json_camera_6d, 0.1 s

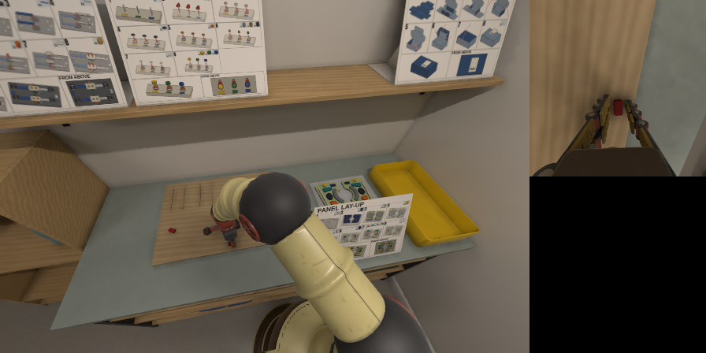R -149 298 882, -1 64 77, 38 71 -59, 29. Base. Camera 904, 0 -64 -77
{"arm": {"position": [-0.149, 0.298, 0.882], "rotation": [0.927, -0.285, 0.245, 0.376, 0.712, -0.593], "gripper": 0.029}, "base": [0.000, 0.000, 0.000]}

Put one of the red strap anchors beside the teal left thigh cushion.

{"arm": {"position": [-0.149, 0.298, 0.882], "rotation": [0.927, -0.285, 0.245, 0.376, 0.713, -0.592], "gripper": 0.011}, "base": [0.000, 0.000, 0.000]}
